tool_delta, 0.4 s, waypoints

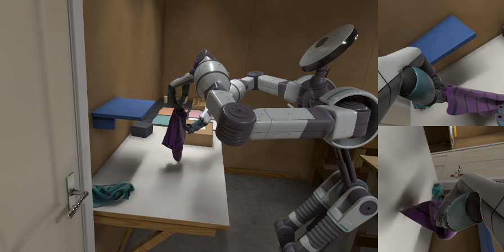R 42 487 1386, -74 68 1, -10 -9 -99, 0, tips 18 53 153, 29 62 155, 5 62 155. L -30 320 1274, -1 100 -1, 100 1 -7, 0, tips 18 -50 154, 25 -67 156, 6 -64 154. Base. Camera 1509, 2 32 95, 100 -7 0

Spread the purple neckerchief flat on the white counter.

R474467489498521498500t507531487i499480491m502490495 L498500504t508466485i504523490m501510496 B500500500
